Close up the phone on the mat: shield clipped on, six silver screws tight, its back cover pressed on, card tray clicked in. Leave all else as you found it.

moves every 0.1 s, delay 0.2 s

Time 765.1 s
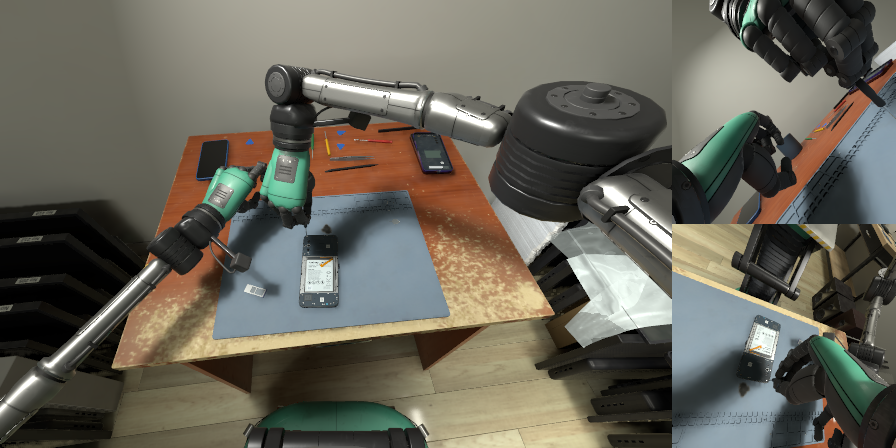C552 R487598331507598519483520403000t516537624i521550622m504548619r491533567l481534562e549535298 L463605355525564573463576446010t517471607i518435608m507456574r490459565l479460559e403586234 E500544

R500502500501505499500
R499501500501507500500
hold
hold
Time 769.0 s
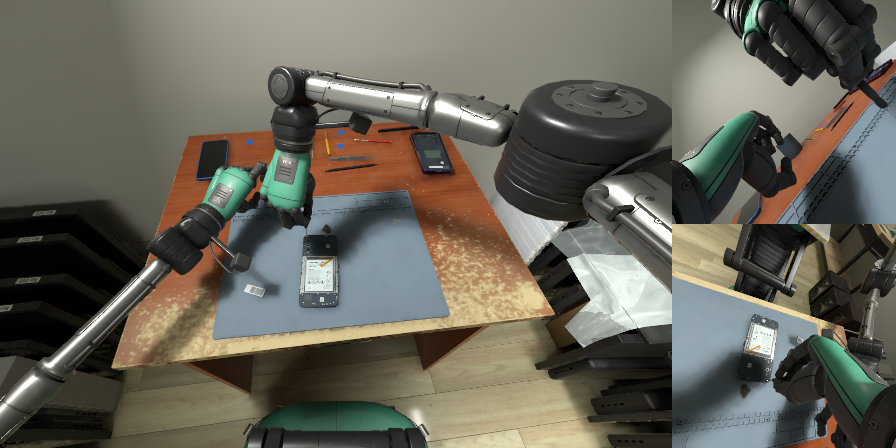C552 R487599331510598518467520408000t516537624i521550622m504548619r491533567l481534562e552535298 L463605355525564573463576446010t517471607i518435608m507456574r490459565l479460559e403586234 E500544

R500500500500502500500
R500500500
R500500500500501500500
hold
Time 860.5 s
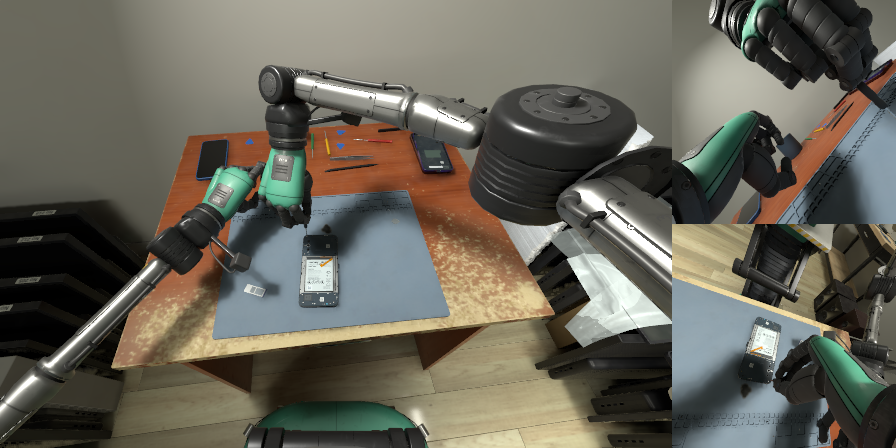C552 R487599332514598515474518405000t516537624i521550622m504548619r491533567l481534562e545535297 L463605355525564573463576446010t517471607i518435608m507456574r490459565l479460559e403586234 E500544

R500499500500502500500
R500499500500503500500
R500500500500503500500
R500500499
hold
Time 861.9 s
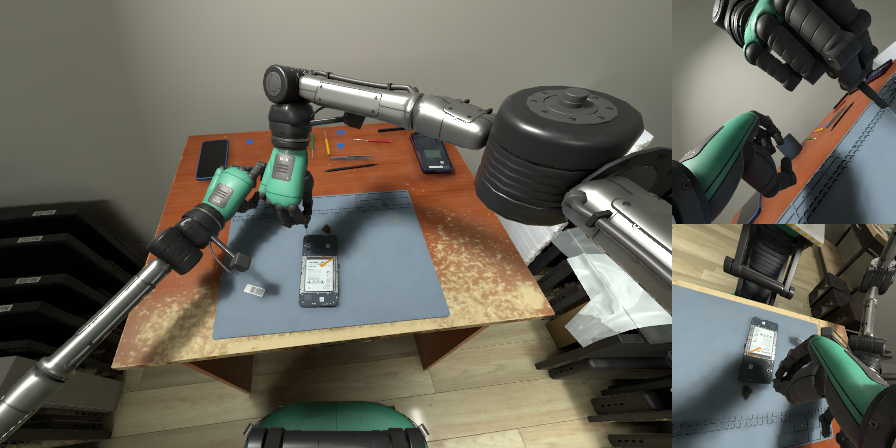C552 R487599332515598514467518407000t516537624i521550622m504548619r491533567l481534562e547536297 L463605355525564573463576446010t517471607i518435608m507456574r490459565l479460559e403586234 E500544

hold
R500500500
R500501500
hold
hold
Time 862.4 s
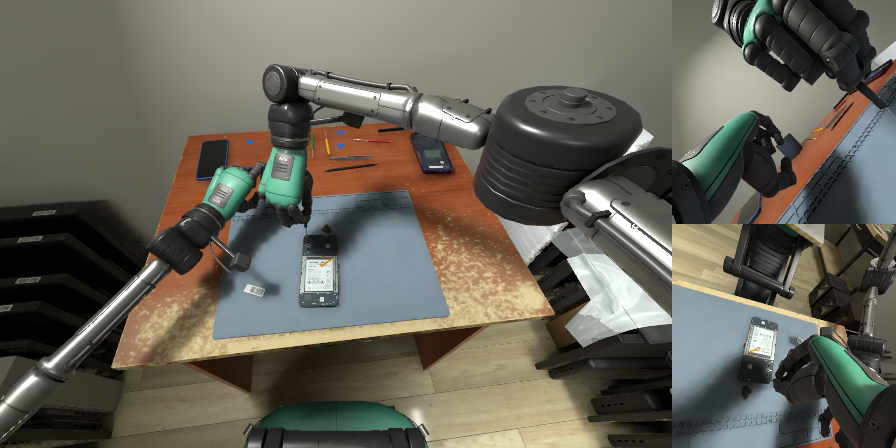C552 R487599332515598514467518407000t516537624i521550622m504548619r491533567l481534562e547536297 L463605355525564573463576446010t517471607i518435608m507456574r490459565l479460559e403586234 E500544

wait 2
R501501500
hold
R501501499500501500500
R500501499500504500500
R500501500500507500500
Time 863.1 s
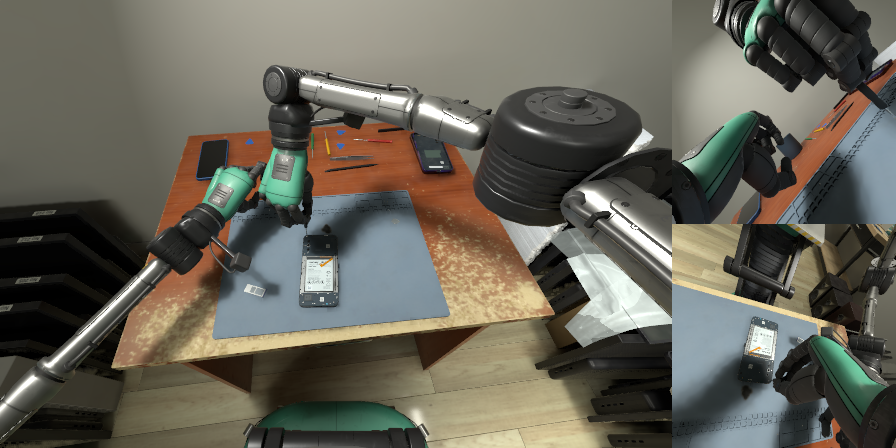C552 R487599332515598514467518407000t516537624i521550622m504548619r491533567l481534562e547536297 L463605355525564573463576446010t517471607i518435608m507456574r490459565l479460559e403586234 E500544

R499501500500511500500
R500501500500514500500
R500501500500516500500
R500501500499516500500
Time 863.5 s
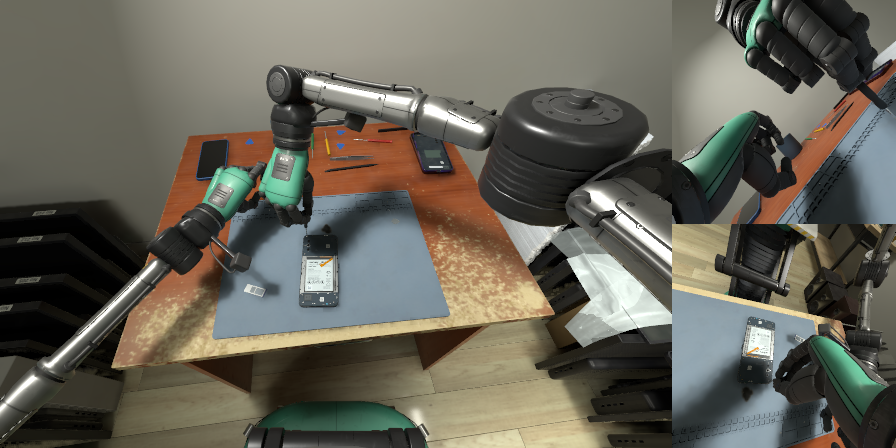C552 R487599332516598512457518412000t516537624i521550622m504548619r491533567l481534562e550536298 L463605355525564573463576446010t517471607i518435608m507456574r490459565l479460559e403586234 E500544

R500501500499516500500
R499501500500516500500
R500501500500516500500
R500501500500516500500
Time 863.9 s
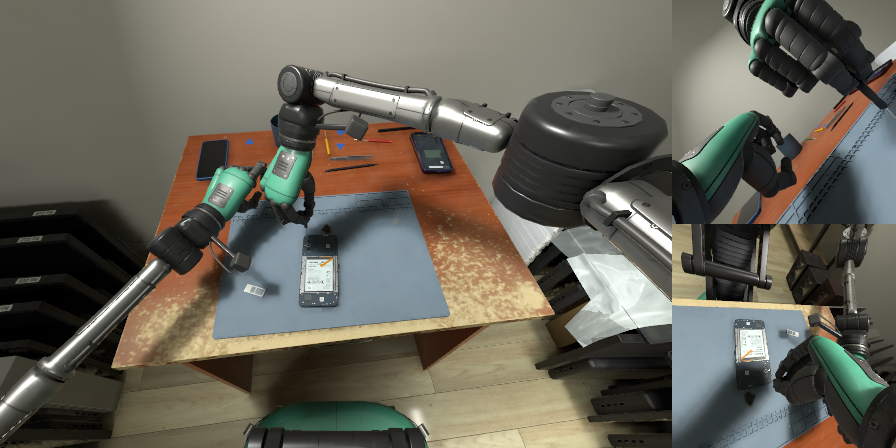C552 R487599332519598508437518425000t516537624i521550622m504548619r491533567l481534562e554537298 L463605355525564573463576446010t517471607i518435608m507456574r490459565l479460559e403586234 E500544

R500501500500516500500e513498500
R499500500500516500500
R500500500500516500500
R500501500500515500500
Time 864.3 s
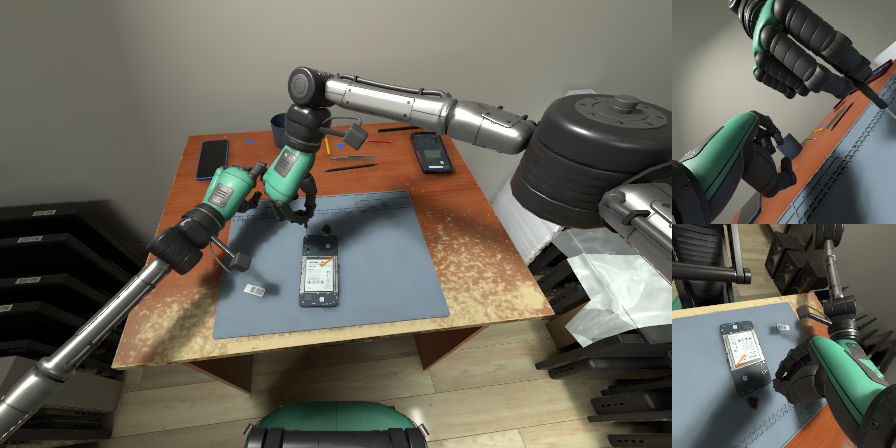C552 R487599331520598504423518438000t516537624i521550622m504548619r491533567l481534562e559536298 L463605355525564573463576446010t517471607i518435608m507456574r490459565l479460559e403586234 E500544

R500501500500513500500
R499500500500510501500
R500500500500506501500
hold
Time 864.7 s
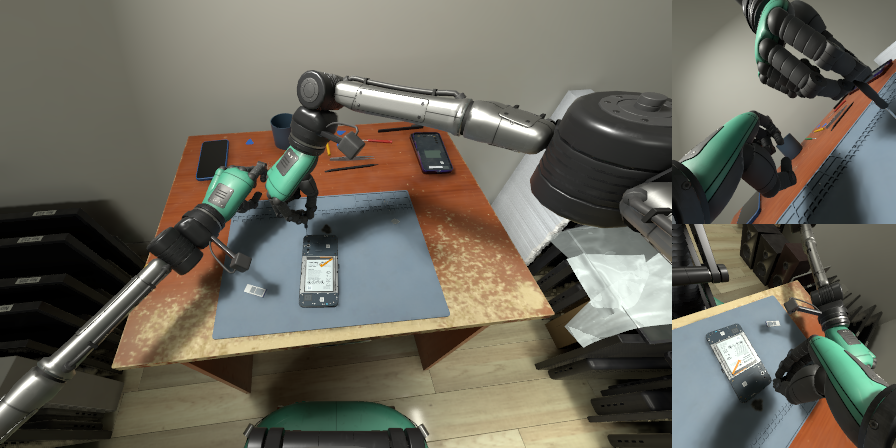C552 R487599331520598500413518455000t516537624i521550622m504548619r491533567l481534562e563537298 L463605355525564573463576446010t517471607i518435608m507456574r490459565l479460559e403586234 E500544

hold
hold
R500501500500504499500
R499501500500509499500
R499500500500513500500e508496500
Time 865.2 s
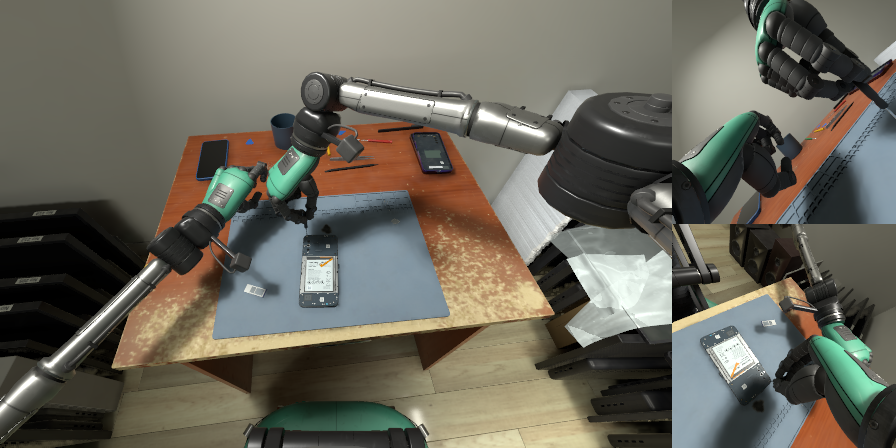C552 R487599331520598500411518458000t516537624i521550622m504548619r491533567l481534562e564537297 L463605355525564573463576446010t517471607i518435608m507456574r490459565l479460559e403586234 E500544

R500500500500516500500
R500500500500518500500
R500500501500518500500
R499501501500518501500
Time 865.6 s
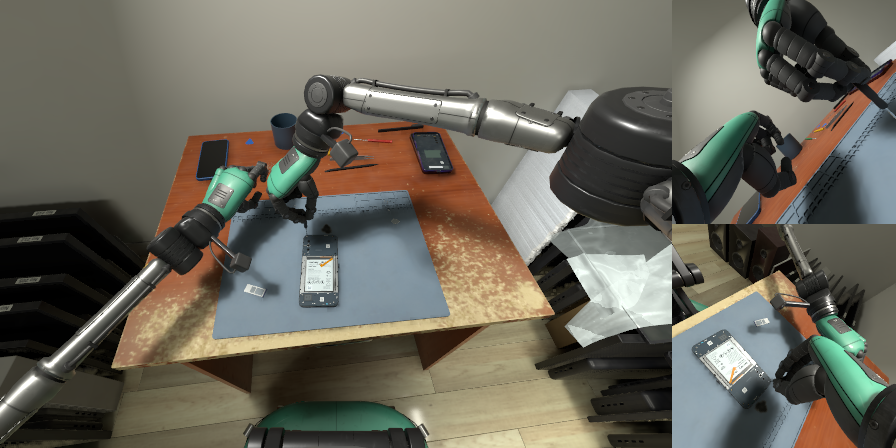C552 R487599331520598496405518476000t516537624i521550622m504548619r491533567l481534562e568535297 L463605355525564573463576446010t517471607i518435608m507456574r490459565l479460559e403586234 E500544

R500501501500517500500
R500500500500515500500
R500500500500512500500e506493499
hold
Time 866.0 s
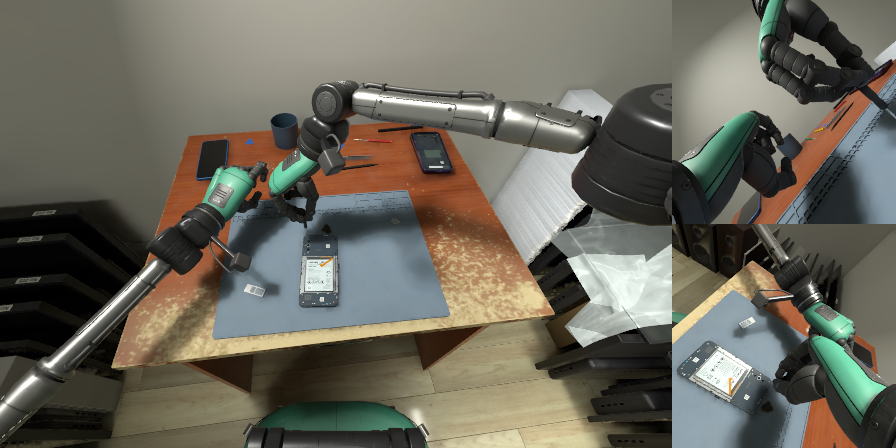C552 R486599331518598491402518499000t516537624i521550622m504548619r491533567l481534562e572534296 L463605355525564573463576446010t517471607i518435608m507456574r490459565l479460559e403586234 E500544

R500500500500502500500
hold
hold
R500501500500504500500
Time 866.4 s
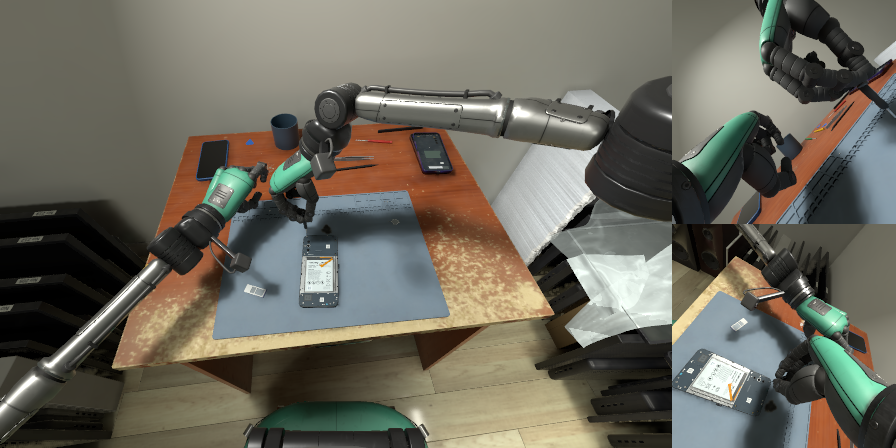C552 R486599331517598490402518508000t516537624i521550622m504548619r491533567l481534562e573533296 L463605356525564573463576446010t517471607i518435608m507456574r490459565l479460559e403586234 E500544

R500501500500509500500
R501500500500514500500
R500500501500517500500
R500501501500519500500
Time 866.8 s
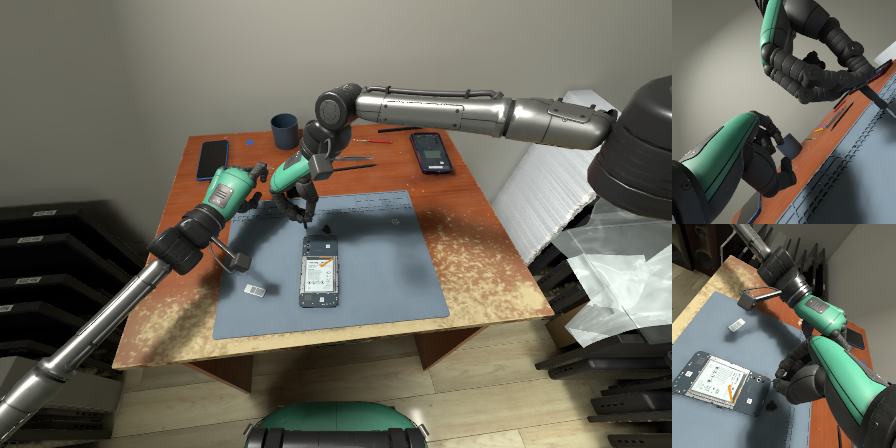C552 R486599331516598488403518518000t516537624i521550622m504548619r491533567l481534562e574532296 L463605355525564573463576446010t517471607i518435608m507456574r490459565l479460559e403586234 E500544

R500500500500519500500
R500500500500519500500e505489499
R501501501500519500500
R500500501500519500500
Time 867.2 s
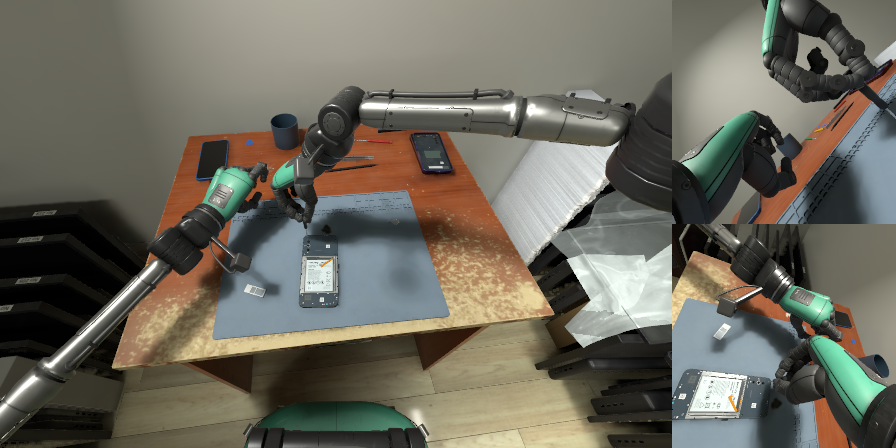C552 R486599331513598485410518540000t516537624i521550622m504548619r491533567l481534562e576529296 L463605356525564573463576446010t517471607i518435608m507456574r490459565l479460559e403586234 E500544

R500500501500519500500
R500501500500519500500
R501500500500518500500e499491500
R501500500500516500500
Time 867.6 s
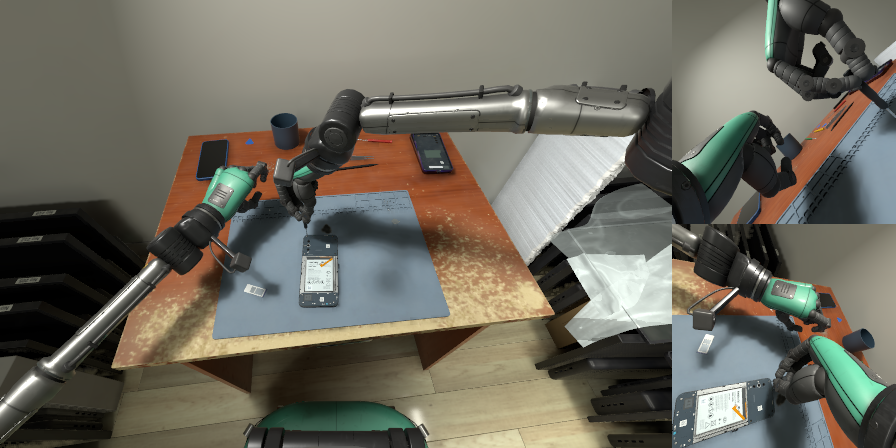C552 R486599332508598482424518562000t516537624i521550622m504548619r491533567l481534562e577525296 L463605355525564573463576446010t517471607i518435608m507456574r490459565l479460559e403586234 E500544

R500500501500513500500
hold
hold
hold
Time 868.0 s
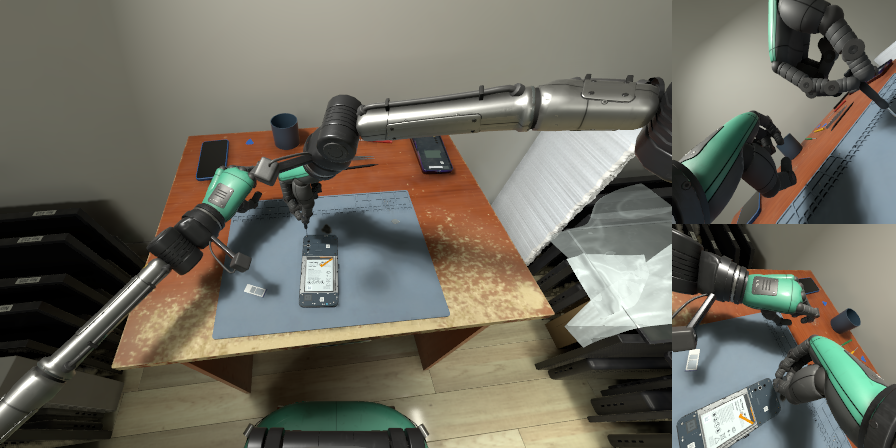C552 R486599332504598481438518577000t516537624i521550622m504548619r491533567l481534562e576523296 L463605356525564573463576446010t517471607i518435608m507456574r490459565l479460559e403586234 E500544

hold
hold
R500499499500502500500
R501498499
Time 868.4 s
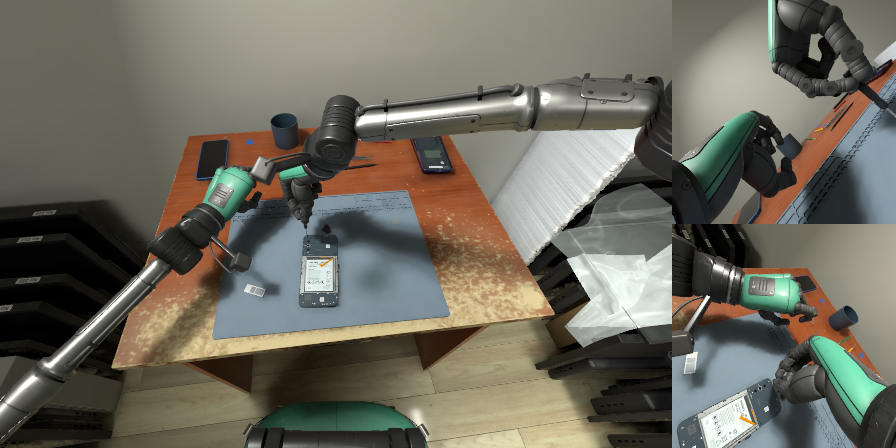C552 R486599332504598481438518577000t516537624i521550622m504548619r491533567l481534562e576523296 L463605355525564573463576446010t517471607i518435608m507456574r490459565l479460559e403586234 E500544

R501498499500498500500
R500497500500491500500
R499498499500482500500
R499499499500472500500
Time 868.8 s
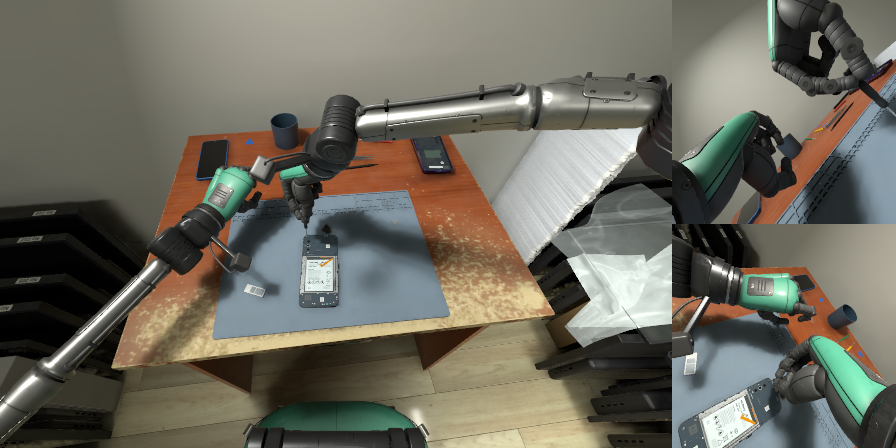C552 R486599331504598481438518576000t516537624i521550622m504548619r491533567l481534562e577523296 L463605355525564573463576446010t517471607i518435608m507456574r490459565l479460559e403586234 E500544

R500500499500462500500
R500500499500454501500e494517502
R500499499500449501500
R500499498501447501500
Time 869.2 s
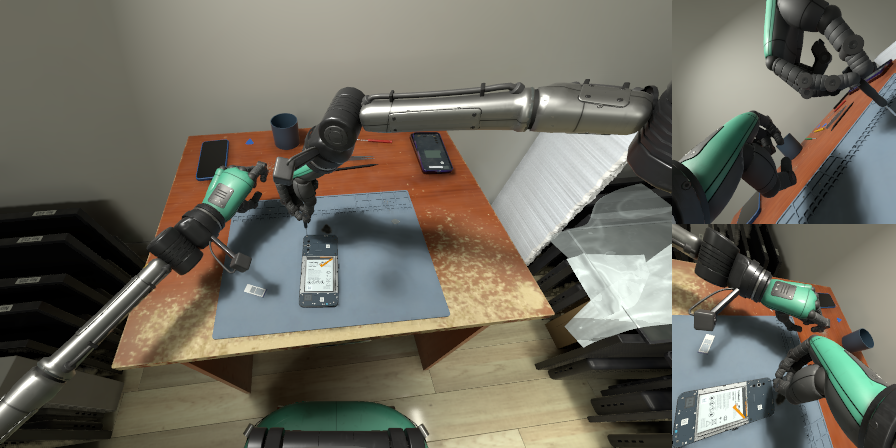C552 R486599331512598484412518544000t516537624i521550622m504548619r491533567l481534562e576528296 L463605355525564573463576446010t517471607i518435608m507456574r490459565l479460559e403586234 E500544

R501500498501446500500
R501501498500446500500e465511504
R501500498500446500500
R501499499500446501500
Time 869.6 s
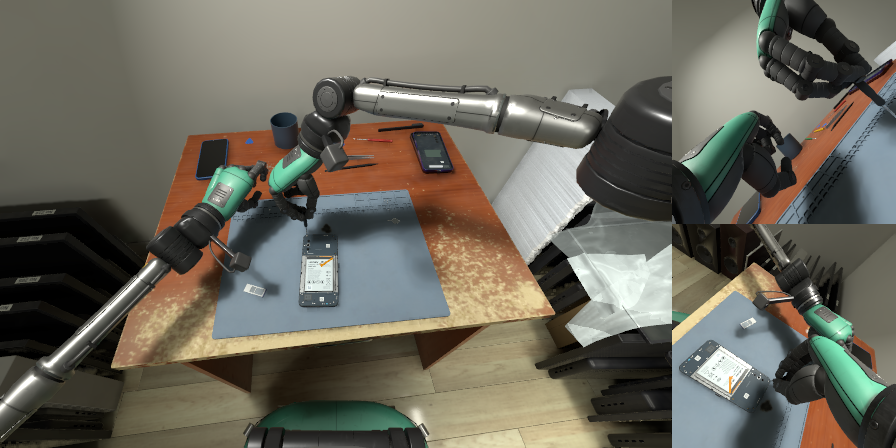C553 R487598331519598496405518474000t516537624i521550622m504548619r491533567l481534562e566535297 L463604355525564573463576446010t517471607i518435608m507456574r490459565l479460559e403585233 E500544

R502500499500446501500e457500500
R502500500501447500500
R501500500501454500500
R501500500501463499500
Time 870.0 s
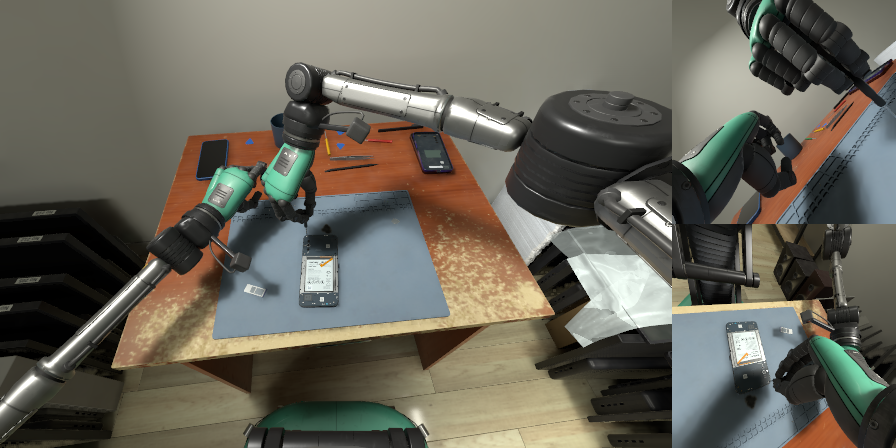C552 R487598331516598509448516416000t516537624i521550622m504548619r491533567l481534562e550536298 L463605355525564573463576446010t517471607i518435608m507456574r490459565l479460559e403585234 E500544

R501501500501479499500
R501501501501494500500
R501501500500504500500
R500501500500507500500
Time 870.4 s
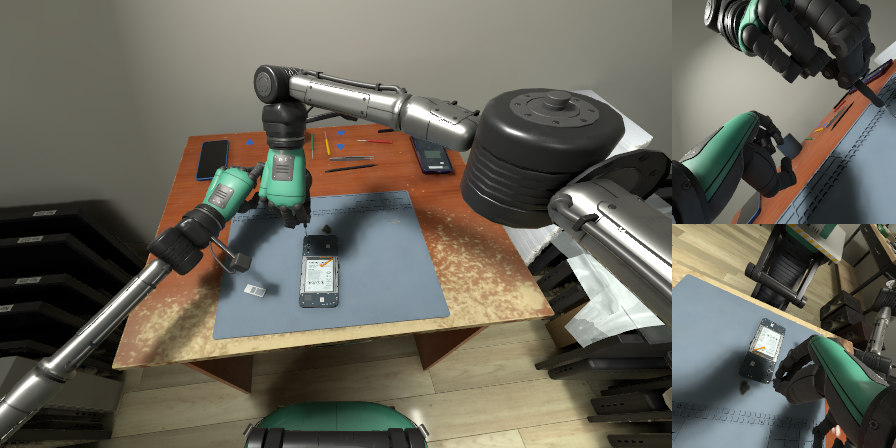C552 R487599332511598516487517402000t516537624i521550622m504548619r491533567l481534562e543536297 L463605356525564573463576446010t517471607i518435608m507456574r490459565l479460559e403586234 E500544

R500501500500505499500
hold
R500500500500501500500
hold
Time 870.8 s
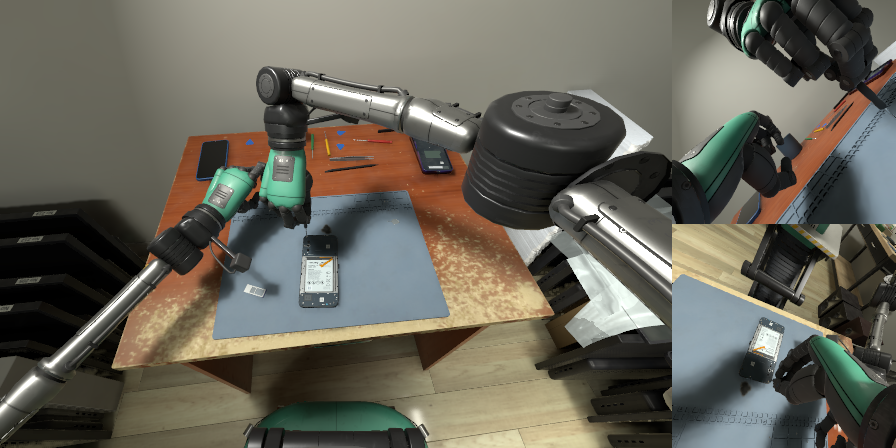C552 R487599332512598515481517403000t516537624i521550622m504548619r491533567l481534562e544536297 L463605355525564573463576446010t517471607i518435608m507456574r490459565l479460559e403586234 E500544

hold
hold
hold
hold
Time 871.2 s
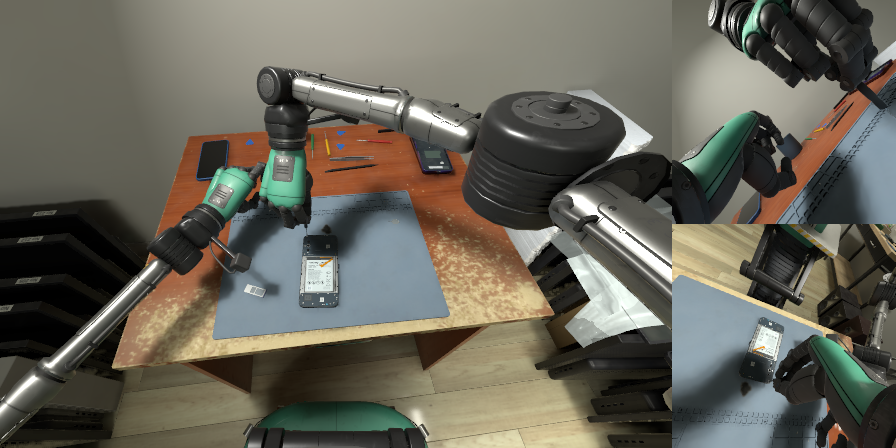C552 R487599332512598515480517404000t516537624i521550622m504548619r491533567l481534562e544536297 L463605356525564573463576446010t517471607i518435608m507456574r490459565l479460559e403586234 E500544

hold
R500499499500502500500
R500499499500503500500
hold
R499500500500501500500
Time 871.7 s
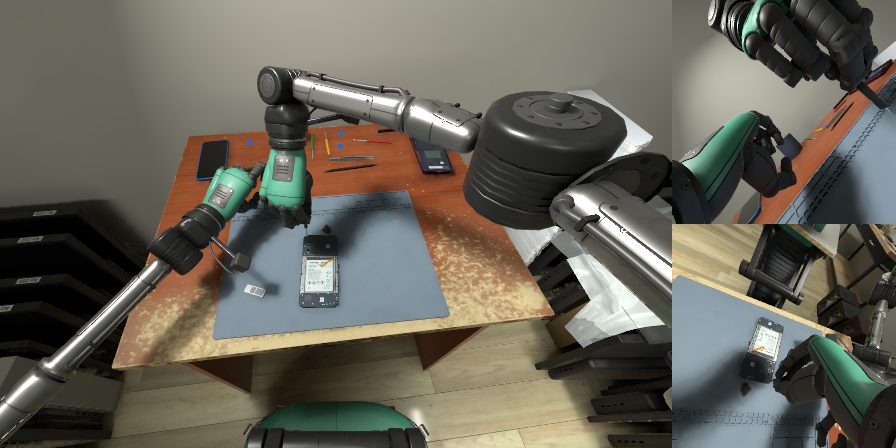C552 R487599332513598515478517404000t516537624i521550622m504548619r491533567l481534562e545536297 L463605356525564573463576446010t517471607i518435608m507456574r490459565l479460559e403586234 E500544

hold
hold
hold
hold
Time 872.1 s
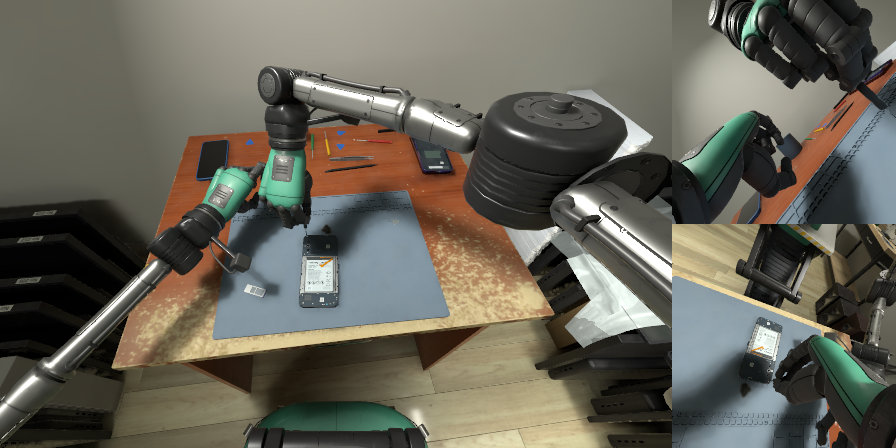C552 R487599332513598515477517404000t516537624i521550622m504548619r491533567l481534562e544536297 L463605356525564573463576446010t517471607i518435608m507456574r490459565l479460559e403586234 E500544

R501499499500502500500
R501499499500504500500
Re503497501
R500500500
hold
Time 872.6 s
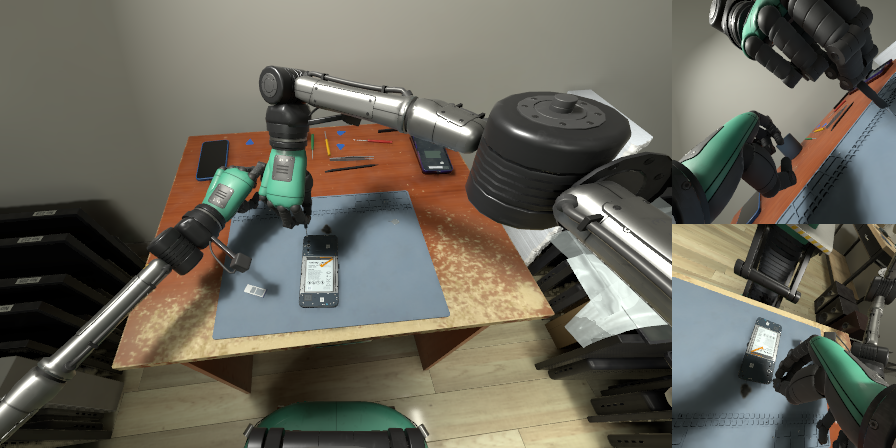C552 R487599332513598514474517405000t516537624i521550622m504548619r491533567l481534562e546536297 L463605356525564573463576446010t517471607i518435608m507456574r490459565l479460559e403586234 E500544

hold
R500499500500502500500
R500499500500504500500
hold
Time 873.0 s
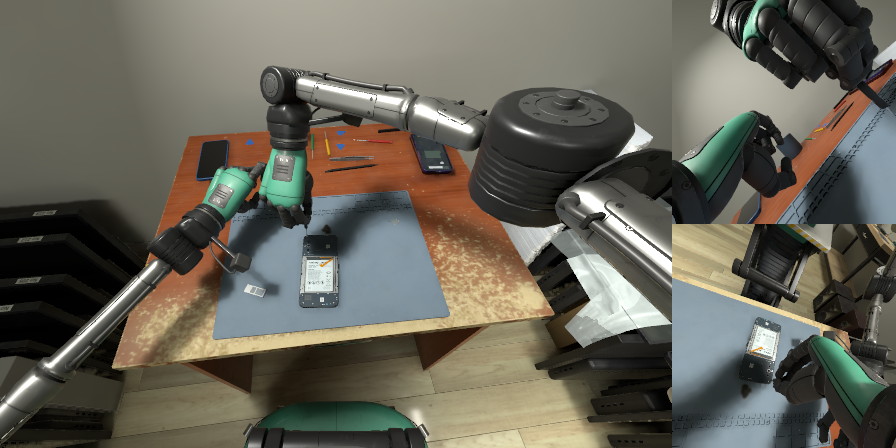C552 R487599332513598514474517405000t516537624i521550622m504548619r491533567l481534562e546536297 L463605356525564573463576446010t517471607i518435608m507456574r490459565l479460559e403586234 E500544

hold
R500500500500502500500
R500500500500504500500
hold
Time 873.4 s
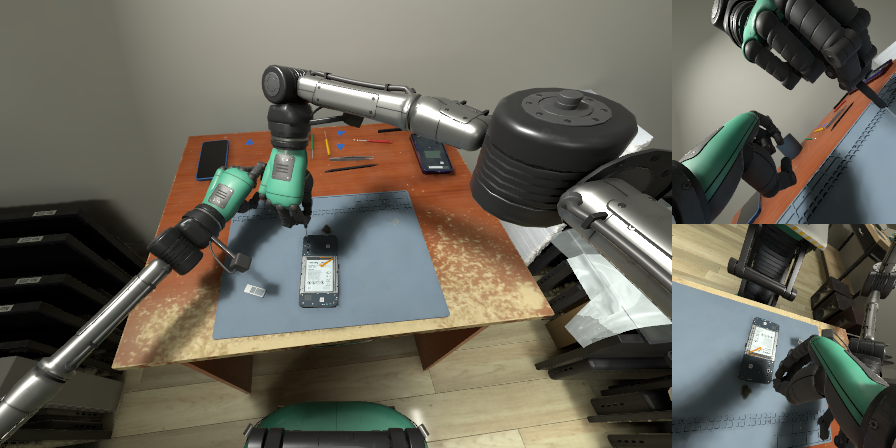C552 R487599332514598514470517406000t516537624i521550622m504548619r491533567l481534562e546536297 L463605356525564573463576446010t517471607i518435608m507456574r490459565l479460559e403586234 E500544

hold
R500500499
R500501499
hold
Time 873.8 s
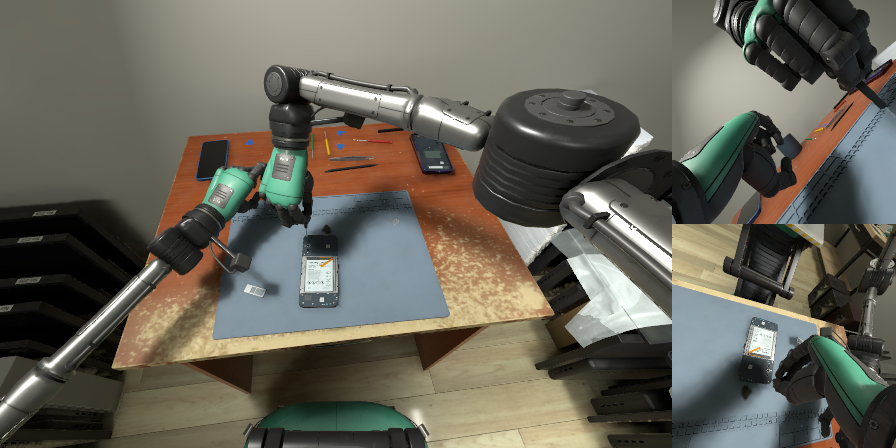C552 R487599332514598513467517407000t516537624i521550622m504548619r491533567l481534562e547536297 L463605356525564573463576446010t517471607i518435608m507456574r490459565l479460559e403586234 E500544

hold
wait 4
R500499500
R500498500
R500498500500501500500
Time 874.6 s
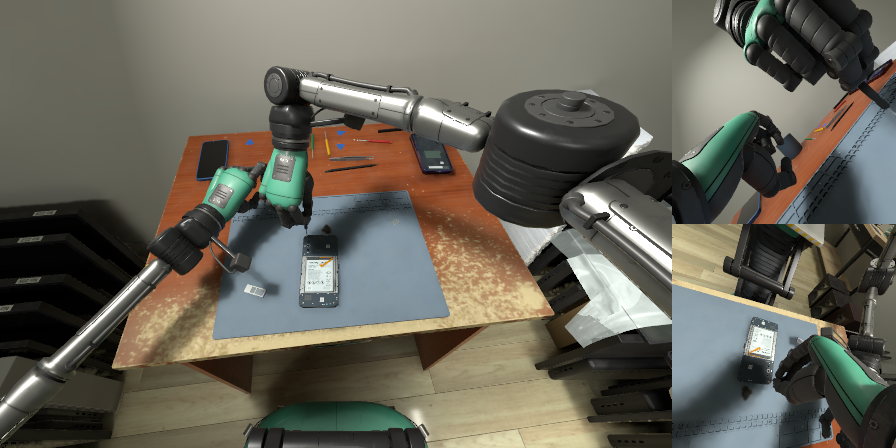C552 R487599332514598513467517407000t516537624i521550622m504548619r491533567l481534562e547536297 L463605356525564573463576446010t517471607i518435608m507456574r490459565l479460559e403586234 E500544

R500499500500502500500
R500500500500502500500
R500500500500502500500
hold
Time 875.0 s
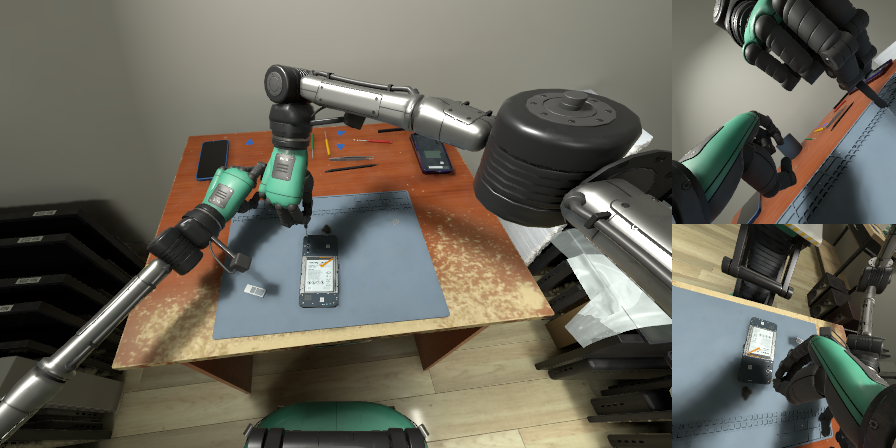C552 R487599332515598513465517408000t516537624i521550622m504548619r491533567l481534562e547536297 L463605356525564573463576446010t517471607i518435608m507456574r490459565l479460559e403586234 E500544

hold
R500500500500502500500
R500500500500504500500
hold
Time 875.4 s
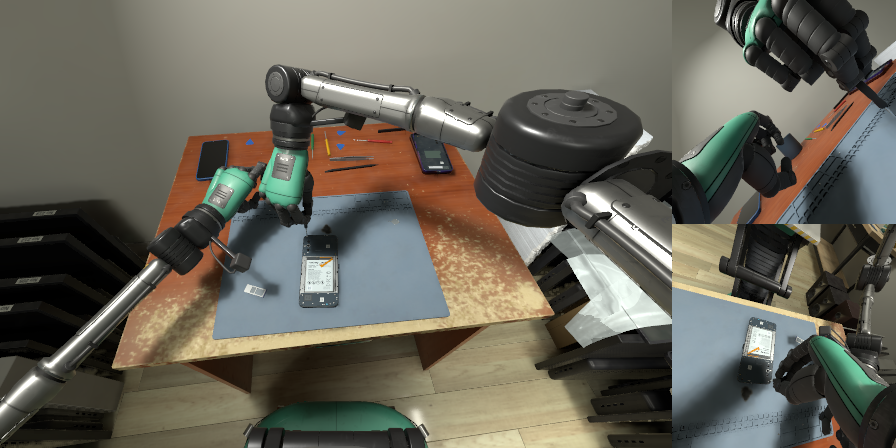C552 R487599332515598513464517408000t516537624i521550622m504548619r491533567l481534562e547536297 L463605356525564573463576446010t517471607i518435608m507456574r490459565l479460559e403586234 E500544

hold
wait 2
R500500500
hold
hold
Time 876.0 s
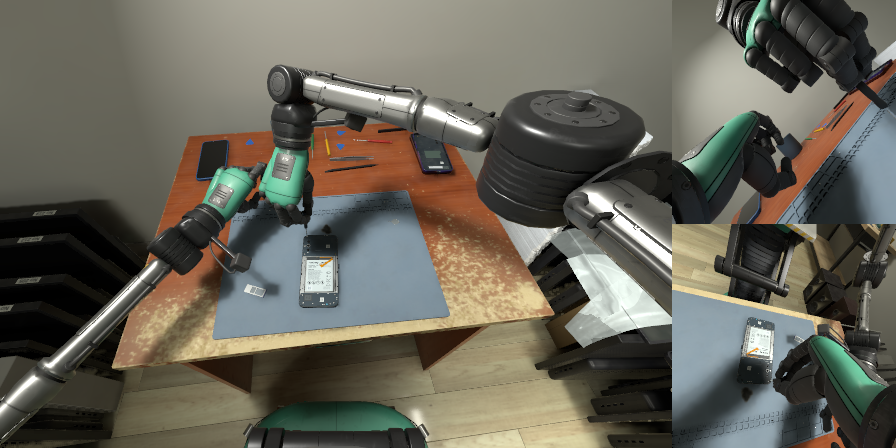C552 R487599332515598512461517409000t516537624i521550622m504548619r491533567l481534562e548536297 L463605356525564573463576446010t517471607i518435608m507456574r490459565l479460559e403586234 E500544

hold
hold
R500499499
R500499499500501500500
R500499500500502500500
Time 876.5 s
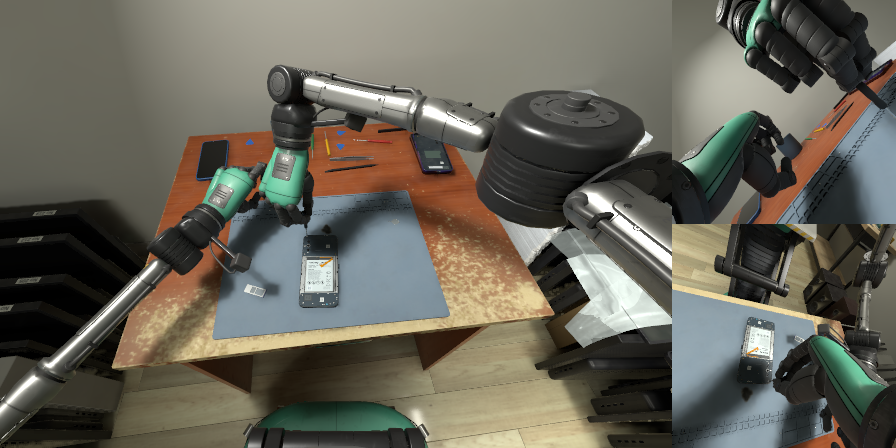C552 R487599332515598512461517409000t516537624i521550622m504548619r491533567l481534562e548536297 L463605356525564573463576446010t517471607i518435608m507456574r490459565l479460559e403586234 E500544

R500499500500503500500
R500500500500503500500
hold
hold
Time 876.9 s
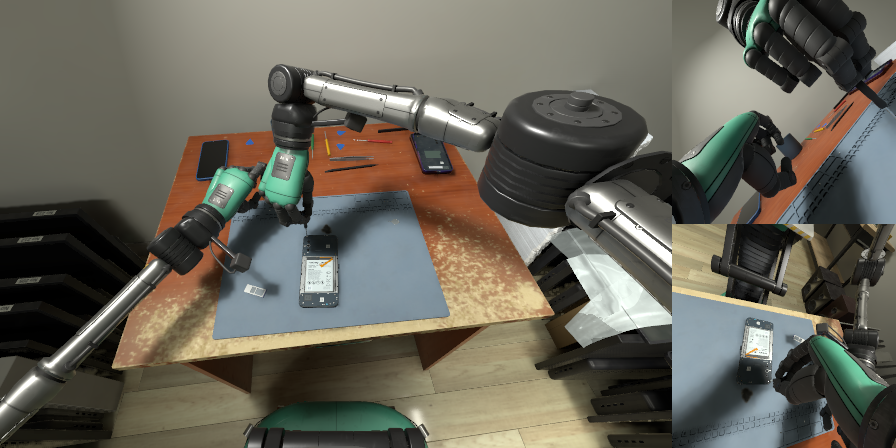C552 R487599332516598512458517411000t516537624i521550622m504548619r491533567l481534562e549536297 L463605356525564573463576446010t517471607i518435608m507456574r490459565l479460559e403586234 E500544

hold
R500499500500502500500
R500499500500504500500
hold
hold
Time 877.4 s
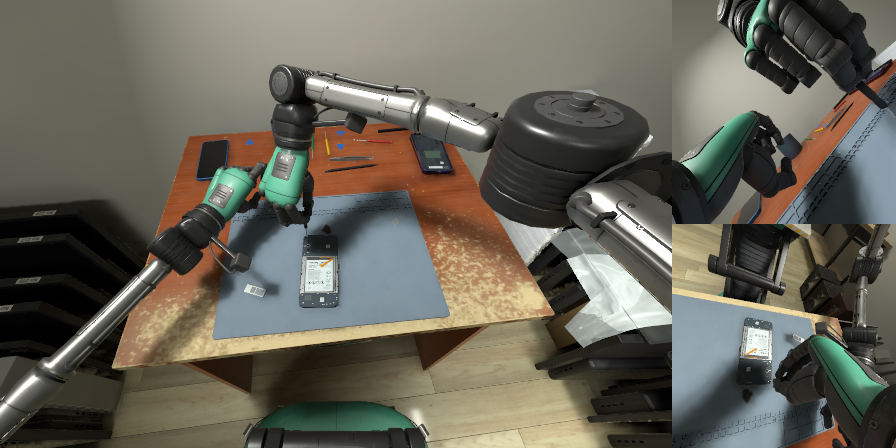C552 R487599332516598511455517412000t516537624i521550622m504548619r491533567l481534562e549537297 L463605356525564573463576446010t517471607i518435608m507456574r490459565l479460559e403586234 E500544

R500500499500502500500
R500500500500503500500
R500500500500503500500
R500499500
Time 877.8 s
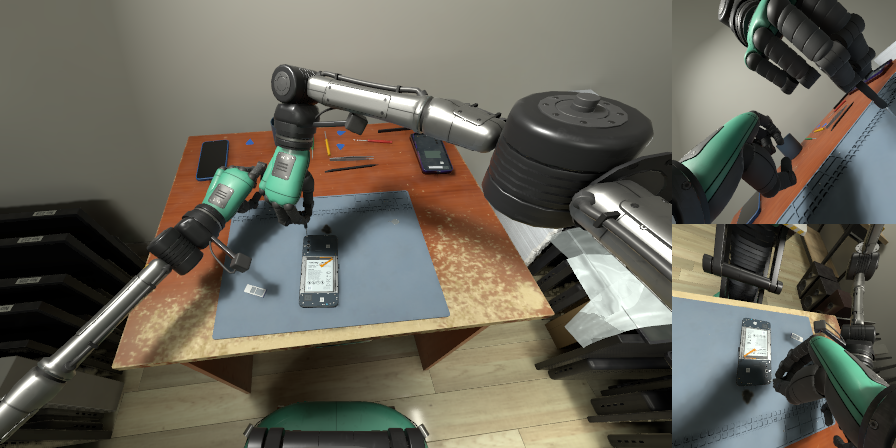C552 R487599332516598511452517414000t516537624i521550622m504548619r491533567l481534562e550537298 L463605356525564573463576446010t517471607i518435608m507456574r490459565l479460559e403586234 E500544

hold
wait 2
R500500500500502500500
R500500500500503500500
R500500500500503500500
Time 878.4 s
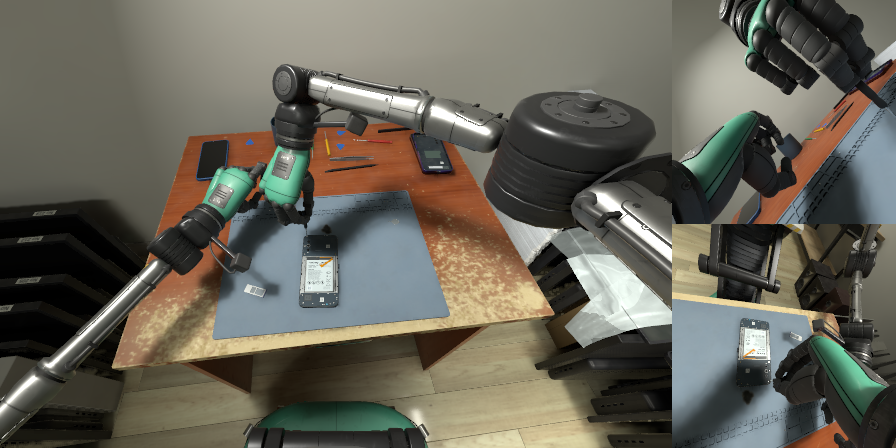C552 R487599332516598510451517414000t516537624i521550622m504548619r491533567l481534562e550537298 L463605356525564573463576446010t517471607i518435608m507456574r490459565l479460559e403586234 E500544

hold
hold
hold
R500501500
